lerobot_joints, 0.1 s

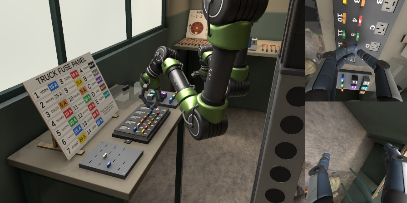R joints 57 -6 114 -6 -109 -9, 299 -581 1, 34 -52 -78, 55 -57 61, 126, tips 0 -75 146, 12 74 147, -12 74 147. L joints -47 4 115 -28 -90 -137, 411 -65 70, -1 -3 -100, 100 4 -1, 4, tips 0 11 145, 12 -10 146, -12 -10 146. Torso joints 608. Base. Camera 12 938 572, 33 -85 -41, -93 -36 0
{"right_j1.pos": 57.2, "right_j2.pos": -6.0, "right_j3.pos": 113.6, "right_j4.pos": -6.1, "right_j5.pos": -108.8, "right_j6.pos": -8.9, "right_grip.pos": 100, "right_thumb_x.pos": 0.0, "right_thumb_y.pos": -74.9, "right_thumb_z.pos": 145.6, "right_index_x.pos": 11.5, "right_index_y.pos": 73.7, "right_index_z.pos": 146.7, "right_middle_x.pos": -11.5, "right_middle_y.pos": 73.7, "right_middle_z.pos": 146.7, "left_j1.pos": -47.2, "left_j2.pos": 4.4, "left_j3.pos": 115.0, "left_j4.pos": -28.2, "left_j5.pos": -90.1, "left_j6.pos": -137.4, "left_grip.pos": 3, "left_thumb_x.pos": 0.0, "left_thumb_y.pos": 10.9, "left_thumb_z.pos": 145.3, "left_index_x.pos": 11.5, "left_index_y.pos": -10.0, "left_index_z.pos": 146.3, "left_middle_x.pos": -11.5, "left_middle_y.pos": -9.7, "left_middle_z.pos": 146.3, "t1.pos": 607.7, "forward.pos": 0.0, "left.pos": 0.0, "turn_left.pos": 0.0}

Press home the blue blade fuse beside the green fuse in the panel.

{"right_j1.pos": 57.2, "right_j2.pos": -6.0, "right_j3.pos": 113.6, "right_j4.pos": -6.1, "right_j5.pos": -108.8, "right_j6.pos": -8.9, "right_grip.pos": 100, "right_thumb_x.pos": 0.0, "right_thumb_y.pos": -74.8, "right_thumb_z.pos": 145.6, "right_index_x.pos": 11.5, "right_index_y.pos": 73.6, "right_index_z.pos": 146.8, "right_middle_x.pos": -11.5, "right_middle_y.pos": 73.6, "right_middle_z.pos": 146.8, "left_j1.pos": -47.6, "left_j2.pos": 4.5, "left_j3.pos": 114.5, "left_j4.pos": -28.4, "left_j5.pos": -89.6, "left_j6.pos": -139.4, "left_grip.pos": 3, "left_thumb_x.pos": 0.0, "left_thumb_y.pos": 10.7, "left_thumb_z.pos": 145.5, "left_index_x.pos": 11.5, "left_index_y.pos": -9.7, "left_index_z.pos": 145.5, "left_middle_x.pos": -11.5, "left_middle_y.pos": -9.9, "left_middle_z.pos": 146.3, "t1.pos": 607.7, "forward.pos": 0.0, "left.pos": 0.0, "turn_left.pos": 0.0}
